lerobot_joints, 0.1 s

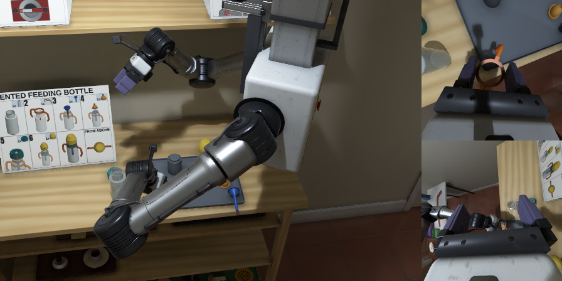R joints 52 14 -42 121 -135 88 48, 495 27 452, 49 61 -62, 50 -78 -37, 94. L joints 55 45 -97 114 -113 42 -22, 364 88 120, -3 -55 -84, -100 3 2, 56. Torso joints 536. Base. Camera -95 1052 1253, 21 -72 -66, -95 -32 5
{"right_j1.pos": 51.8, "right_j2.pos": 14.3, "right_j3.pos": -42.2, "right_j4.pos": 120.8, "right_j5.pos": -135.1, "right_j6.pos": 88.3, "right_j7.pos": 48.2, "right_grip.pos": 100, "left_j1.pos": 55.5, "left_j2.pos": 44.5, "left_j3.pos": -97.3, "left_j4.pos": 114.1, "left_j5.pos": -113.2, "left_j6.pos": 41.8, "left_j7.pos": -22.3, "left_grip.pos": 60, "t1.pos": 536.3, "forward.pos": 0.0, "left.pos": 0.0, "turn_left.pos": 0.0}

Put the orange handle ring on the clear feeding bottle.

{"right_j1.pos": 51.8, "right_j2.pos": 14.3, "right_j3.pos": -42.2, "right_j4.pos": 120.7, "right_j5.pos": -135.1, "right_j6.pos": 88.3, "right_j7.pos": 48.2, "right_grip.pos": 100, "left_j1.pos": 59.9, "left_j2.pos": 45.5, "left_j3.pos": -94.6, "left_j4.pos": 120.6, "left_j5.pos": -114.8, "left_j6.pos": 49.8, "left_j7.pos": -7.4, "left_grip.pos": 50, "t1.pos": 536.6, "forward.pos": 0.0, "left.pos": 0.0, "turn_left.pos": 0.0}
